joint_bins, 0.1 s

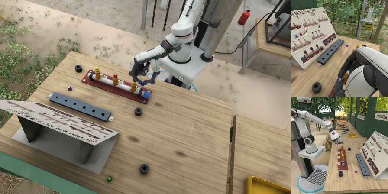R joints -17 -22 139 -65 43 114, 533 52 116, 45 28 -85, 50 -86 -1, 1, tips 24 50 154, 26 80 157, 10 63 94, -14 60 83, -31 57 76. Torso joints 399. Camera 946 340 767, -47 -29 -83, -64 76 9

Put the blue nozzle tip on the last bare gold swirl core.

134 129 127 129 126 127 0 128 128 128 128 128 128 128 128 128 128 128 128 128 128 128 128
